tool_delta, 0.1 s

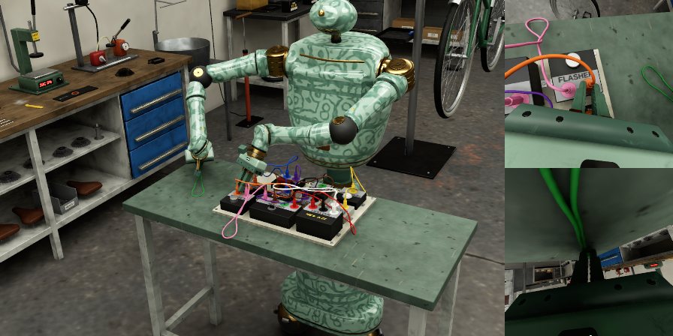R -267 1000 2154, -13 66 74, -98 1 -18, 6. L -89 948 1815, -48 82 -30, -55 -1 83, 11. Base. Camera 1877, -2 43 90, 100 5 0

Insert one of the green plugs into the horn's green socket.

R500503508499500500494 L500499500501500501515 B500500500
